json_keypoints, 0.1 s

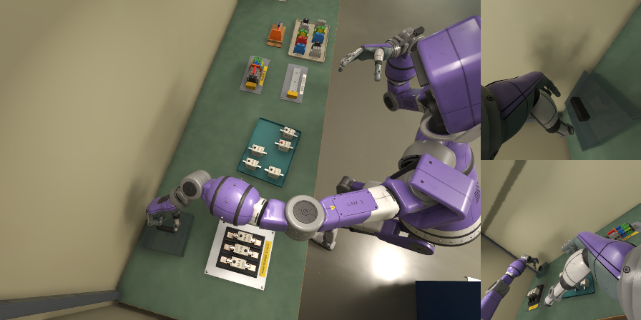R 374 -117 322, -13 97 -22, 99 14 -1, 96, tips 15 -12 123, 21 106 124, 4 106 125, -13 107 122. L 607 654 128, -24 53 -81, -91 -42 0, 48, tips 15 -4 124, 15 -89 125, 6 -43 74, -10 -40 66. Base. Camera 335 645 941, 24 -36 -90, -80 -60 3
{"right": {"points": [390.0, -232.9, 348.2, 316.5, -124.7, 322.8, 431.4, -109.0, 322.0], "thumb": [14.9, -12.0, 123.1], "index": [21.1, 105.6, 124.2], "middle": [3.9, 106.3, 125.3], "ring": [-12.5, 106.7, 121.6]}, "left": {"points": [636.1, 590.7, 225.6, 576.2, 639.8, 127.9, 637.6, 668.1, 127.9], "thumb": [14.5, -3.9, 124.3], "index": [14.7, -89.4, 125.3], "middle": [6.3, -43.5, 74.0], "ring": [-10.3, -39.9, 65.9]}, "base": [0.0, 0.0, 0.000]}

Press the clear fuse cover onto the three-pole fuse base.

{"right": {"points": [390.2, -232.9, 348.1, 316.6, -124.7, 322.7, 431.5, -109.0, 321.9]}, "left": {"points": [636.1, 590.5, 215.5, 576.2, 639.8, 117.9, 637.6, 668.1, 117.9], "thumb": [14.5, -4.0, 124.3], "index": [14.7, -89.2, 125.3], "middle": [6.3, -43.2, 74.3], "ring": [-10.3, -39.9, 66.0]}}
